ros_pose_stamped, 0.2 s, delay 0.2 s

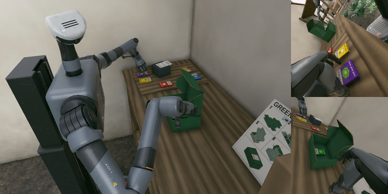R 486 -70 993, 13 13 -98, 69 70 18, 78, tips 17 -1 124, 28 94 125, 6 94 125, -17 95 121. L 393 692 859, 31 6 -95, -31 95 -4, 51, tips 16 0 124, 28 -91 125, 6 -44 75, -13 -40 67. Base. Camera 249 -738 1613, 8 82 -57, 99 -15 -6
right_pose: {position: {x: 0.4857, y: -0.0702, z: 0.9934}, orientation: {x: 0.376, y: 0.922, z: 0.083, w: 0.035}}
right_gripper: {position: 0.0779}
right_thumb: {thumb_x: 0.0168, thumb_y: -0.0007, thumb_z: 0.1237}
right_index: {index_x: 0.0278, index_y: 0.0936, index_z: 0.1247}
right_middle: {middle_x: 0.0056, middle_y: 0.0938, middle_z: 0.1247}
right_ring: {ring_x: -0.0169, ring_y: 0.0946, ring_z: 0.1205}
left_pose: {position: {x: 0.3934, y: 0.6916, z: 0.8594}, orientation: {x: -0.161, y: 0.974, z: 0.004, w: 0.157}}
left_gripper: {position: 0.0508}
left_thumb: {thumb_x: 0.0164, thumb_y: -0.0002, thumb_z: 0.1237}
left_index: {index_x: 0.0276, index_y: -0.0912, index_z: 0.1253}
left_middle: {middle_x: 0.0056, middle_y: -0.0439, middle_z: 0.0750}
left_ring: {ring_x: -0.0131, ring_y: -0.0402, ring_z: 0.0670}
base: {forward: 0.0000, left: 0.0000, turn_left: 0.000}

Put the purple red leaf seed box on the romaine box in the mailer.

right_pose: {position: {x: 0.4853, y: -0.0710, z: 0.9934}, orientation: {x: 0.376, y: 0.922, z: 0.084, w: 0.034}}
right_thumb: {thumb_x: 0.0167, thumb_y: -0.0010, thumb_z: 0.1238}
right_index: {index_x: 0.0282, index_y: 0.0931, index_z: 0.1247}
right_middle: {middle_x: 0.0056, middle_y: 0.0936, middle_z: 0.1247}
right_ring: {ring_x: -0.0168, ring_y: 0.0946, ring_z: 0.1205}
left_pose: {position: {x: 0.3930, y: 0.6910, z: 0.8464}, orientation: {x: -0.160, y: 0.974, z: 0.006, w: 0.158}}
left_gripper: {position: 0.0505}
left_thumb: {thumb_x: 0.0165, thumb_y: -0.0003, thumb_z: 0.1237}
left_index: {index_x: 0.0280, index_y: -0.0912, index_z: 0.1253}
left_middle: {middle_x: 0.0056, middle_y: -0.0439, middle_z: 0.0751}
left_ring: {ring_x: -0.0133, ring_y: -0.0402, ring_z: 0.0671}
